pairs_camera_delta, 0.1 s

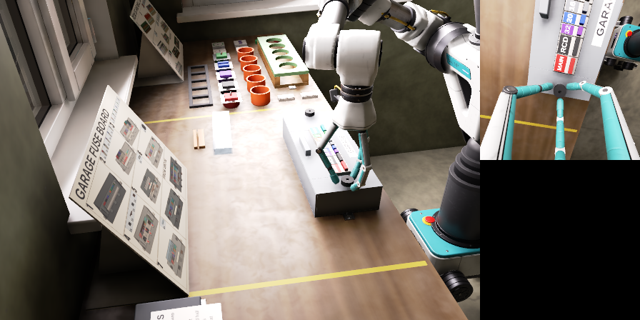R 237 44 952, 6 82 56, 98 6 -20, 33, tips 0 -24 199, 19 12 199, -20 12 199. Base. Camera 666, -6 -83 -56

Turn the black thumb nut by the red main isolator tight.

position x=+1 y=+0 z=+1 rotation rx=-1.9 ry=-28.8 rz=-19.3 grip=+2 thumb thumb_x=+0 thumb_y=+0 thumb_z=+0 index index_x=+1 index_y=+0 index_z=+1 middle middle_x=+0 middle_y=+0 middle_z=+0 | base forward=+0 left=+0 turn_left=+0.0
